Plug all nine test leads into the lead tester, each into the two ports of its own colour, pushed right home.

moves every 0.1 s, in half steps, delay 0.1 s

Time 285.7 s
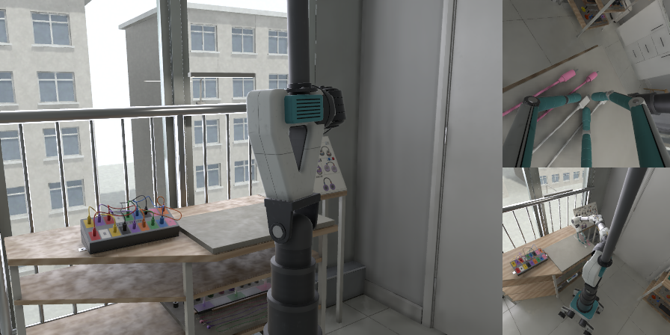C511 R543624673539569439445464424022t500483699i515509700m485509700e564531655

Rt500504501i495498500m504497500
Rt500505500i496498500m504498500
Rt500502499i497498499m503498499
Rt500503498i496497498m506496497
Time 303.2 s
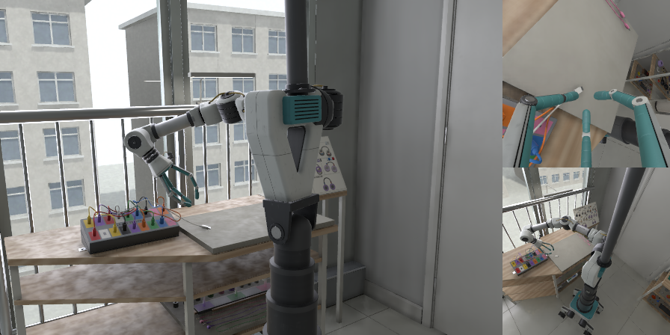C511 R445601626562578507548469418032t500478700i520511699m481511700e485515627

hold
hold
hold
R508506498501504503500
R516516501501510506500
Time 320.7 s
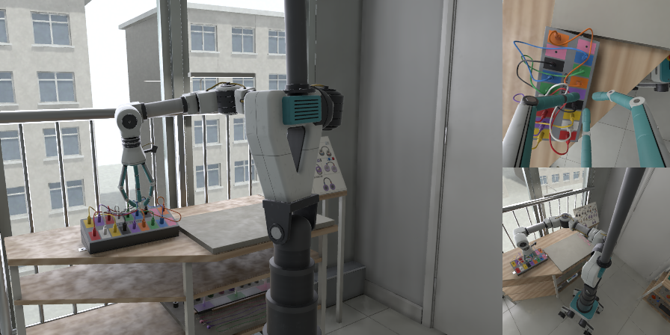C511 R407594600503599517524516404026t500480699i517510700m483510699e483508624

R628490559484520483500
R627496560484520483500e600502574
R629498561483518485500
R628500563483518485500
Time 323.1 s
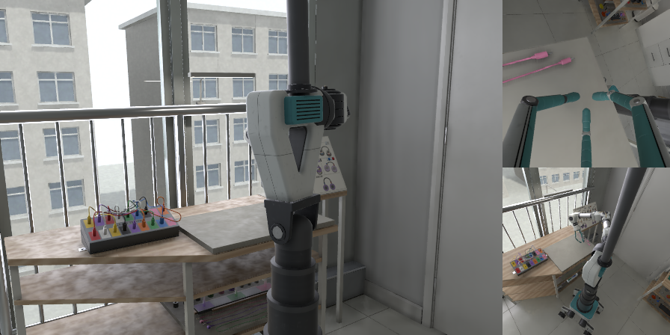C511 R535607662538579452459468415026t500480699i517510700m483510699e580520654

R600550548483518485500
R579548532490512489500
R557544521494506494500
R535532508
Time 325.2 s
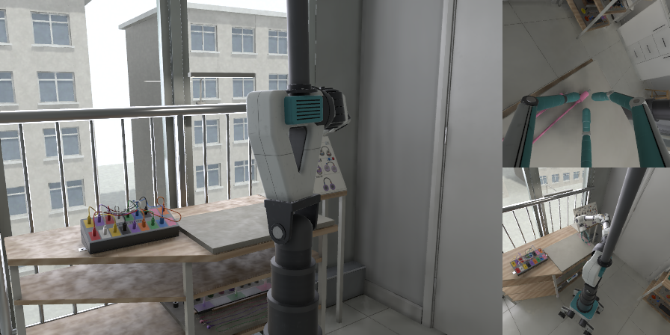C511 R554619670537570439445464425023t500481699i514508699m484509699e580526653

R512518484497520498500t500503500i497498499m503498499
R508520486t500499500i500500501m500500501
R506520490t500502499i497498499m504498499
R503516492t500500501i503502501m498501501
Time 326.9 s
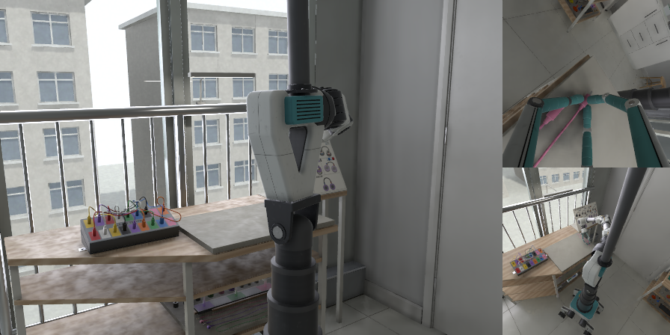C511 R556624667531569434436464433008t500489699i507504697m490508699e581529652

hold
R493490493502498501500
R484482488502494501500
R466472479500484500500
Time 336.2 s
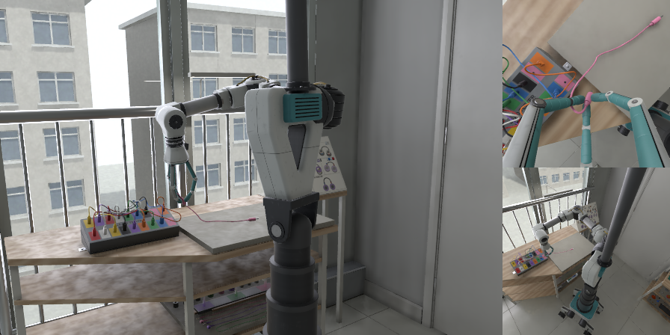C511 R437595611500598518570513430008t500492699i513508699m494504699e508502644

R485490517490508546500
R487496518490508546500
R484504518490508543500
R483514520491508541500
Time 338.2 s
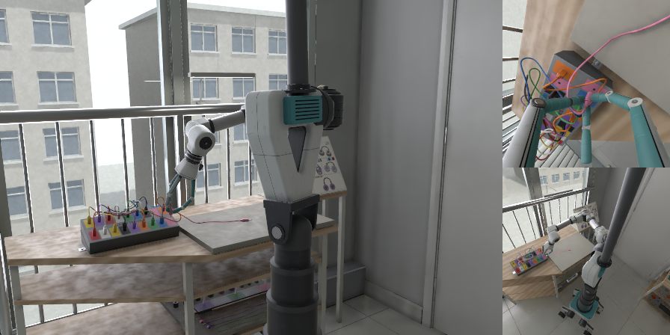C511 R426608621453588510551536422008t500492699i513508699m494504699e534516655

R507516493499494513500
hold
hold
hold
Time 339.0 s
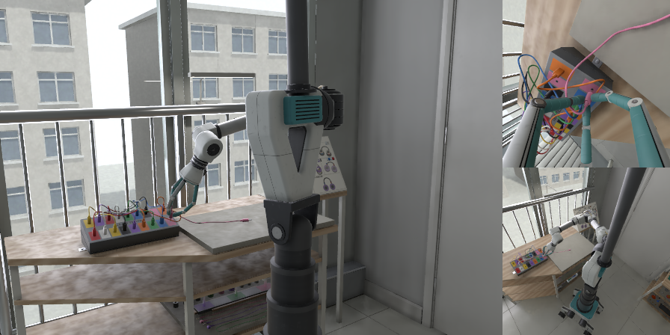C511 R426610621448585508551538423008t500492699i513508699m494504699e537519655

hold
hold
hold
R499502497t500510497i486491495m512493495
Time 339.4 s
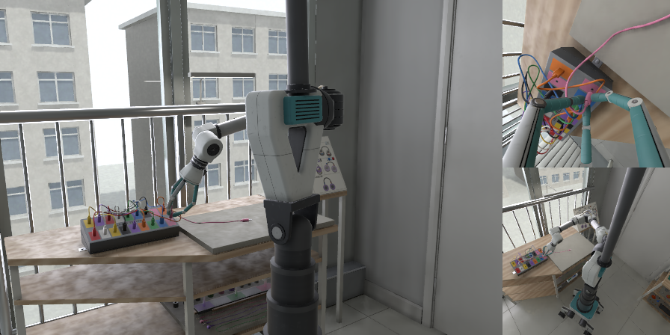C511 R426610621448585508551538423008t500492699i513508699m494504699e537519655

R498506499t500510496
R498510499502502501500
R497510501
R499512502
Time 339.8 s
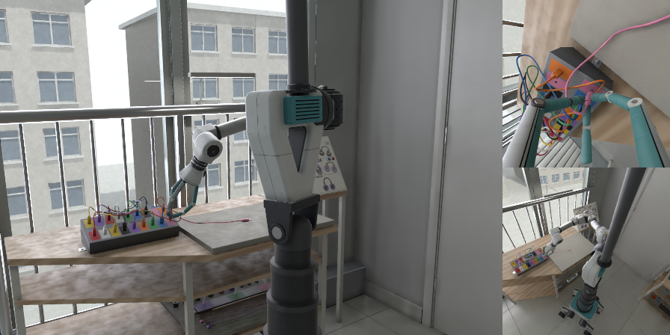C511 R426611621448585508550538423008t500492699i513508700m494504699e537519655

R498512503500500500500
R499518506t500511496i484490494m513491494
R499520506t500512496i483489493m516490493
R499520506t500514495i481488492m517489492
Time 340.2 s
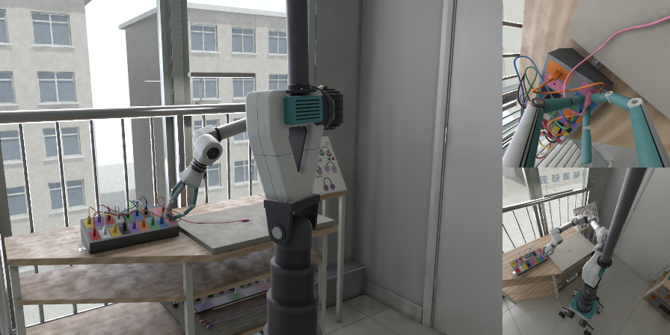C511 R426613622448585508550538423008t500492698i513508699m494504699e537520655

R499520506t500515494i480487491m519489491
R499520506i481487492
hold
hold
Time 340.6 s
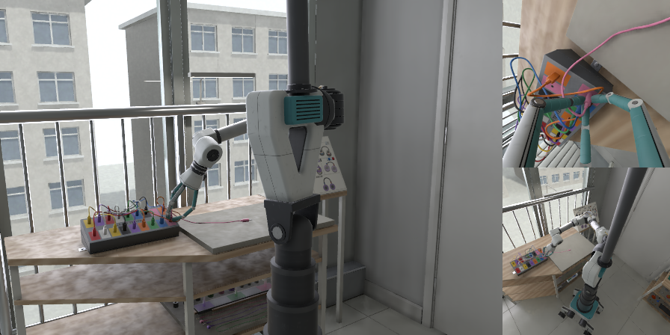C511 R426615622448585508550538423007t500493698i511510699m493502699e537522655

hold
hold
R500504500
R499498497500500500500t500514495
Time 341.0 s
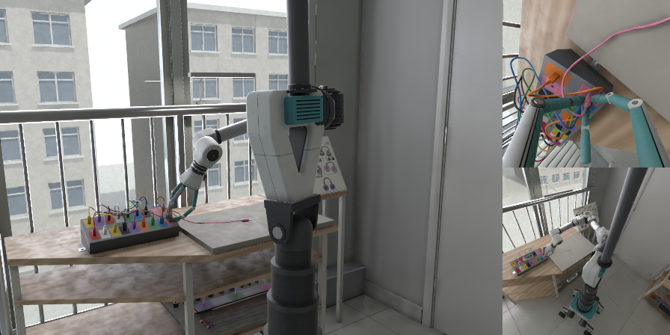C511 R426615622448585508550538423007t500493698i511510699m493502699e537522655

R499496497t500508497i487489495m513495494
Rt500498500i497495499m501501499
Rt500491501i503499500m493506500
Rt500490502i504499501m492507501
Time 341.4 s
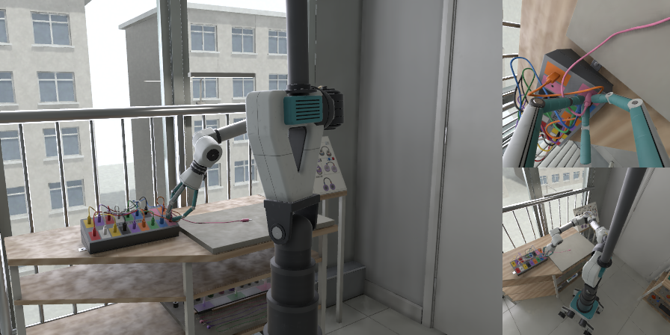C511 R426614622448585508550538422010t500490698i512510699m492503699e537522655

R499498497t500492501i504499500m492506501
Rt500497501i503499501m497502501
R500494496t500500499
R501490494t500501500i500499500
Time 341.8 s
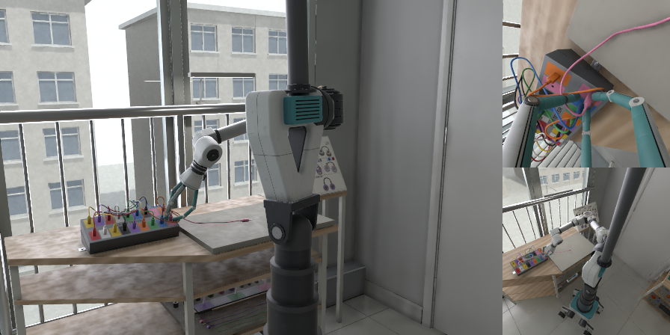C511 R425614622448585508550538422024t500482700i516509700m484509700e537522655

R501486494500502496500i499500500e497488501
R500482493502502489500e482478498
R499474490502504478500i499500500
R498466487503504469500t500498500i501501500m499500500
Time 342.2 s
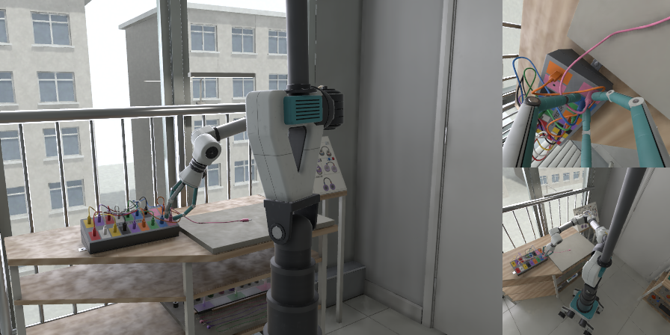C511 R426612622452587509551536422023t500483700i516509700m484509700e534519655

R498452485503506462500
R500440481503506457500t500498500
R508426484503504457500
R516418486501502456500t500499500
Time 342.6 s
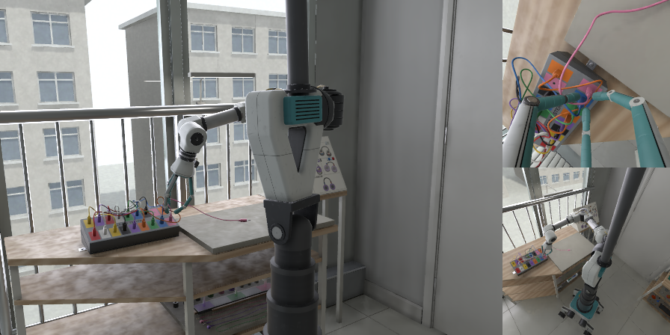C511 R427606620470595512555527421025t500481699i517510700m484509700e525513652

R529422495500502455500t500499500
R538432503499502452500
R546452517497502451500
R551472527497500451500
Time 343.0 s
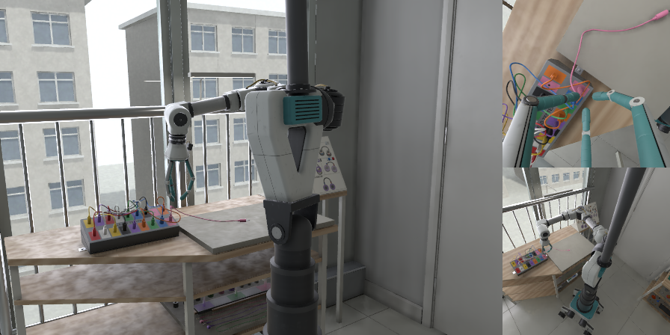C511 R433594620495599512559513421026t500480700i517510700m484509700e517505649

R558496539497500451500t500501500
R562514544499500452500e472506488
R564534549499502452500
R561548550500502451500
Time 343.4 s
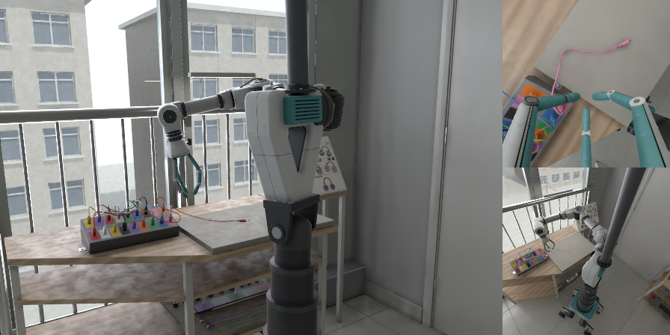C511 R446594627525596511560493420026t500481699i517510700m484509700e511505646

R558564550500500451500
R553574547499500452500
R546582540499500457500
R539582531500500462500
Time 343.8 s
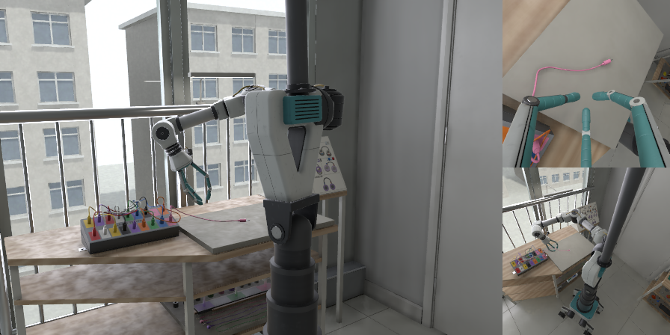C511 R456605636550586509556477420026t500481699i517510700m484509700e504513642

R531576522500500474500
R522564514501500484500
R515544507
R508528503
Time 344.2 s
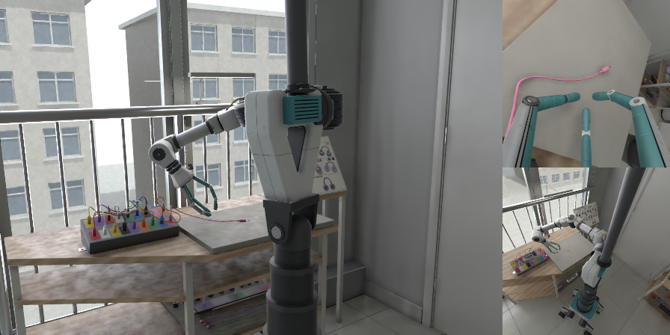C511 R461616639560579509552469420026t500481699i517510700m484509700e499522639

R503512499
hold
hold
hold
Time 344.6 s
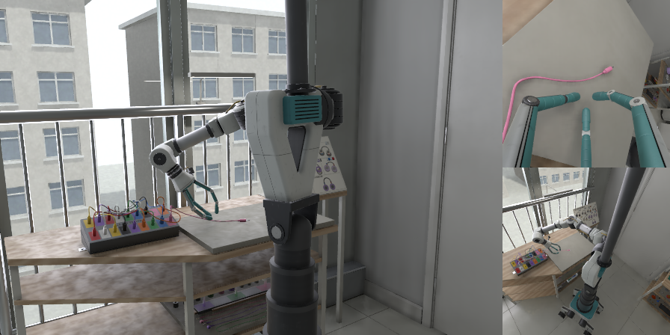C511 R462618639560579509552470420026t500481700i517510700m484509700e499523639

R501498498500506500500
R502498501500512500500
R502496504498524499500
R501496506498534499500
R502496508497542501500
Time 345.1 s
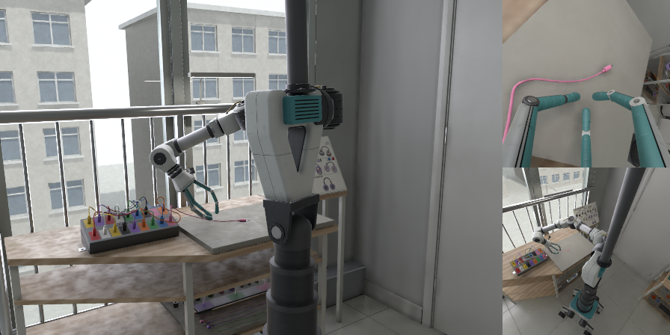C511 R462618640561579506548469417026t500481700i517510700m484509700e499523639

R504496509497548501500
R506496509497550501500
R506496509496550500500
R506496509497550501500
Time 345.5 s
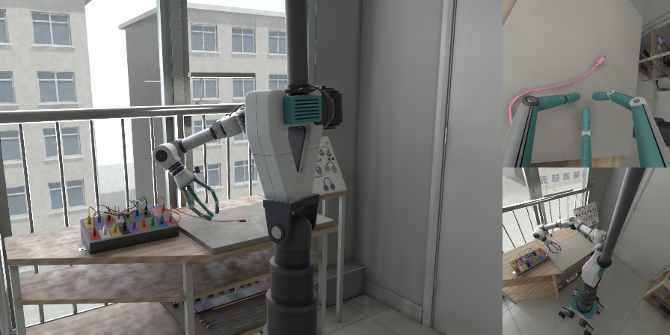C511 R462618640560579489525468409026t500481699i517510700m484509700e501526640

R508496510497550501500
R510494511497550501500
R510494511497550501500
R511494509496550500500
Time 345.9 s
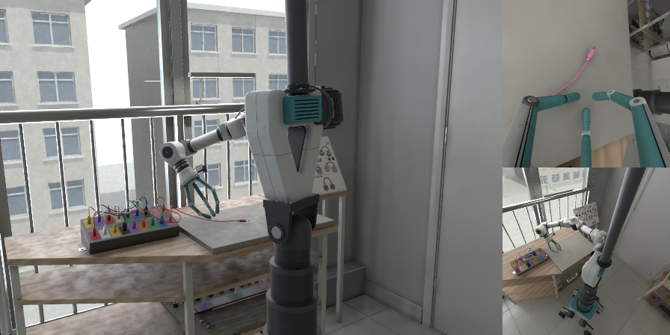C511 R463617641554579471499466406026t500481699i517510700m484509700e506529643

R512496507496550500500
R514494508496550500500
R514494508497550501500
R515494510497550501500
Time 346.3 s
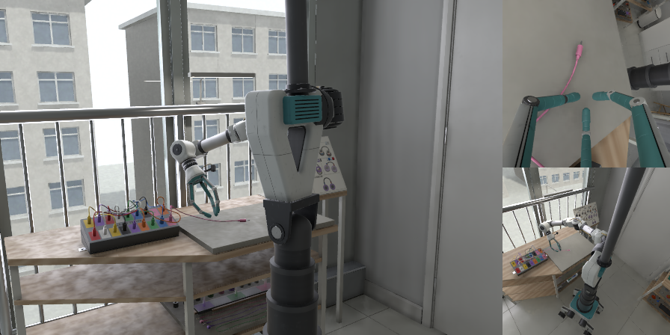C511 R464617642544578455472464411026t500481700i517510700m484509700e513532646

R515494507497550501500
R515494507497550501500
R516494505497550501500
R517494506496550500500
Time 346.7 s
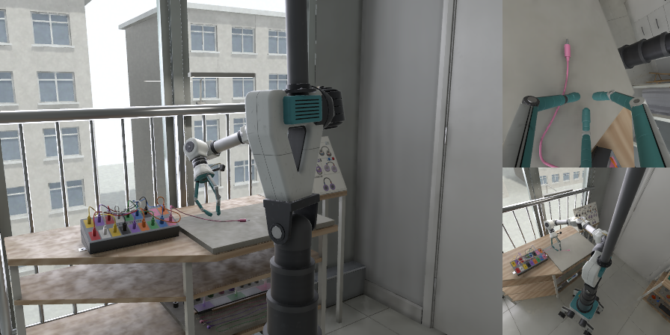C511 R465616643529577444449463423026t500481700i517510700m484509700e523533650

R517494506496550500500e574502518
R517494506496550500500
R517494503497550501500
R517494503496550502500
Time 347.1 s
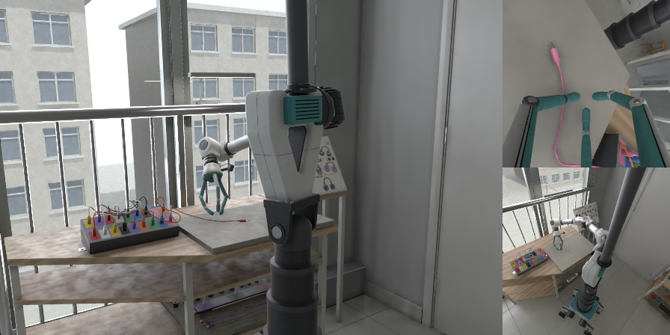C511 R467616644512576436429462441026t500481699i517510700m484509700e536534653

R518494502496550502500
R520496503496550502500
R518494502497550501500
R518494502496550500500
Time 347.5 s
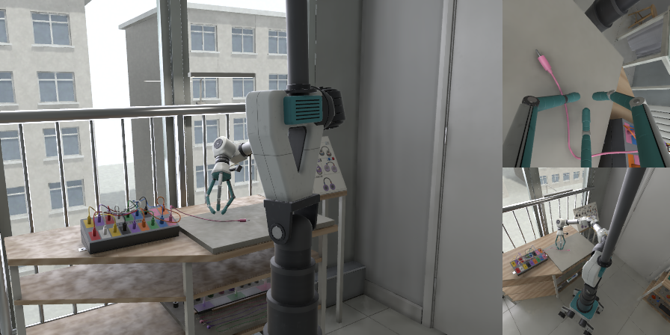C511 R468615645493575434416460464026t500481699i517510700m484509700e551534655

R516496501496550500500
R516496501496550500500
R517496499497552501500
R517496499497550501500
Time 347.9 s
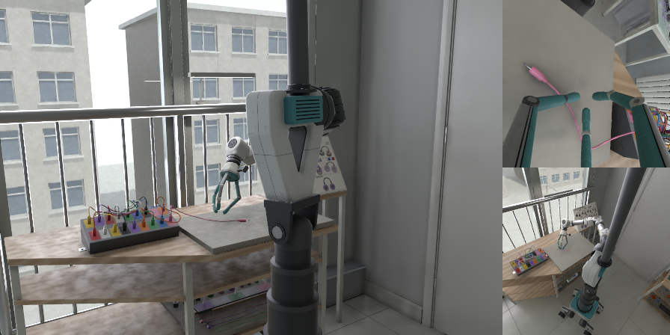C511 R469615645475574437409460490026t500481699i517510700m484509700e565533655

R517494499496550502500
R515496498496550502500
R515496495496550502500
R515498495497550501500
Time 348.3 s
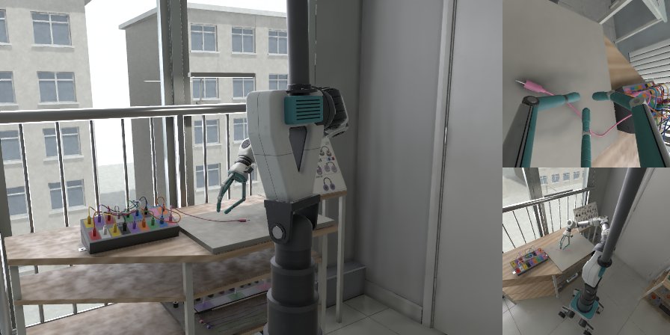C511 R471615646456572447411460520026t500481699i517510700m484509700e583531651

R513498494497550501500
R512498496496550500500
R513498494496550500500
R511498493496550502500
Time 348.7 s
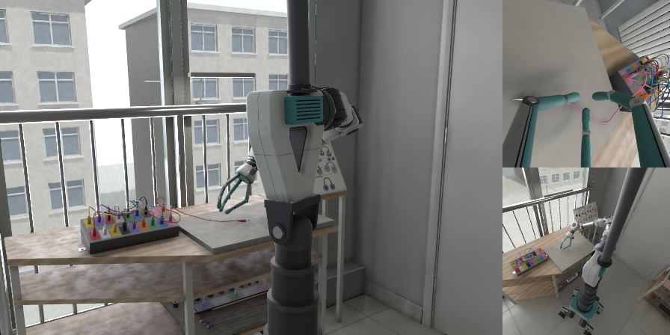C511 R472615647444572459418460542026t500481699i517510700m484509700e591529649

R511498493496550502500
R510500492497550501500
R507498493497548501500
R504498493497538501500
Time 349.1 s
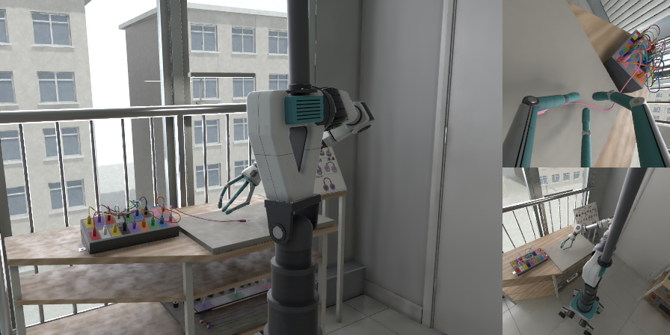C511 R474615647434571474434461564026t500481699i517510700m484509700e600527645

R501496494497526501500e513486494
R500496496499516502500e506484499
R498498492499512502500e497476505
R500498493500512500500e493470507
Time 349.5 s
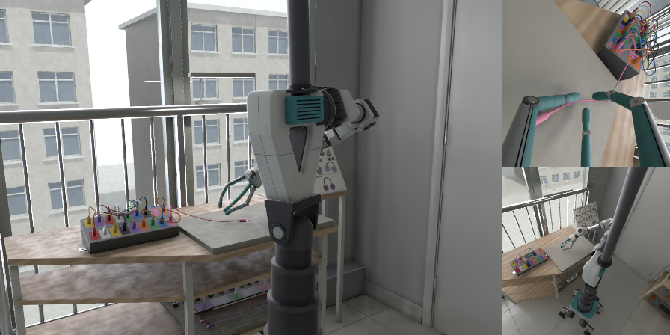C511 R474615648430570486447462575026t500481699i517510700m484509700e603524643

R501498494500512500500
R502498497498512499500
R505500496498512499500
R502498497497514501500
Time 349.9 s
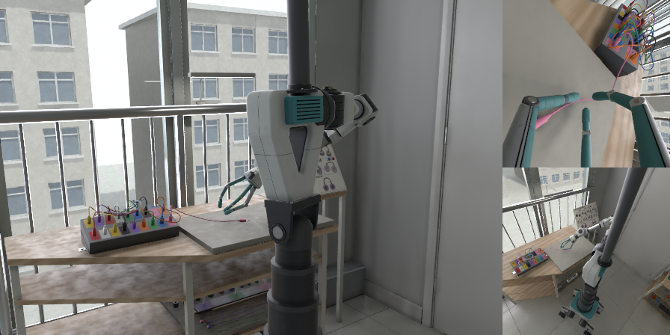C511 R474615648429570490451461578026t500481699i517510700m484509700e602520644

R502498497
hold
hold
hold
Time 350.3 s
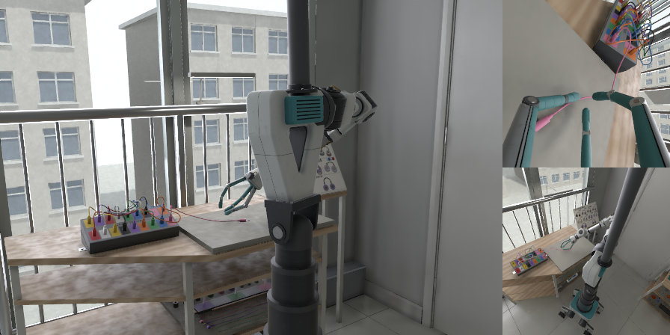C511 R474616648428569494456462582026t500481699i517510700m484509700e601517645

hold
hold
hold
R499494494
hold
hold
R499494494
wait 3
R500492496498498499500
R499488497498492499500
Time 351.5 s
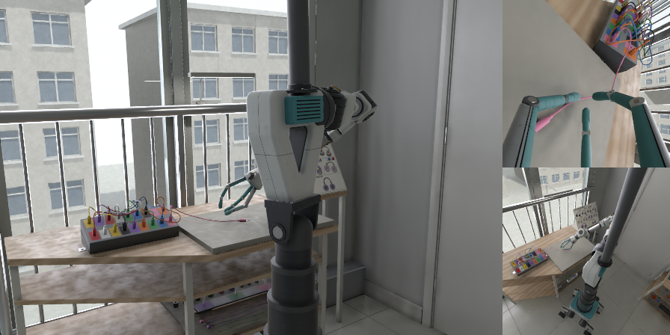C511 R474616648428569494456462581026t500481699i517510700m484509700e601517645

R500486500501478498500
R501486503503466499500
R501484506503456499500
R501484506502452501500e480516509
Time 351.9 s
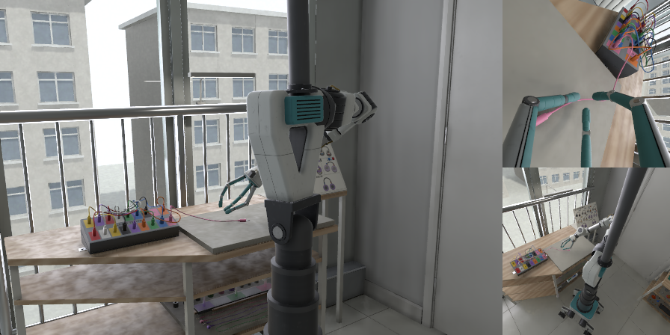C511 R474614648430570485446463576026t500481700i517510700m484509700e601518645

R499484506502450501500e473514514
R500486504503450499500e466516517
R500488504503450499500
R500488504503450499500
